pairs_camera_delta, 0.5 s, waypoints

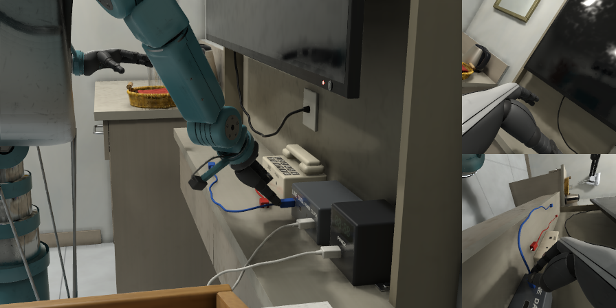R 81 78 1138, 66 70 25, -11 -23 97, 0, tips 18 37 124, 19 50 125, 7 45 63. L -245 -227 1588, 85 30 -43, -51 32 -80, 96, tips 15 12 123, 21 -106 124, 4 -106 125. Base. Camera 405, 0 -97 -25

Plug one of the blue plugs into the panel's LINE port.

R: position x=-1 y=+0 z=+0 rotation rx=+0.3 ry=+0.0 rz=-0.8 grip=+1 thumb thumb_x=-1 thumb_y=+15 thumb_z=-5 index index_x=+1 index_y=-14 index_z=-6 middle middle_x=+0 middle_y=+0 middle_z=+0 | L: position x=+2 y=+1 z=+0 rotation rx=+0.0 ry=+0.0 rz=+0.1 | base forward=+0 left=+0 turn_left=+0.0
